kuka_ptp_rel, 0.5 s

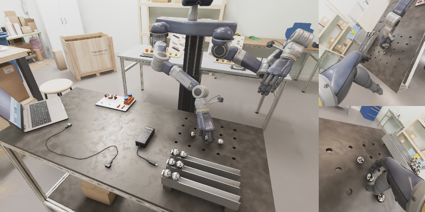R joints -29 81 -104 36 71 -44 44, 540 267 20, -1 1 -100, 83 56 0, 45, tips 15 17 125, 23 77 125, 6 76 125, -10 40 66, -22 39 59. L joints 89 74 -40 89 93 -107 -33, 363 477 273, 0 0 -100, -87 49 0, 96, tips 15 12 123, 21 -106 124, 4 -106 125, -13 -107 122, -28 -104 102. Torso joints 683. Base. Camera 1225 306 645, -76 -34 -56, -41 91 1

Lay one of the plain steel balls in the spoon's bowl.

R: GRIP(26.0)
R: SET_thumb({thumb_x 0.1, thumb_y 10.5, thumb_z 0.0})
R: SET_index({index_x 0.0, index_y -9.4, index_z -0.6})
R: SET_middle({middle_x 0.0, middle_y -9.9, middle_z 0.0})
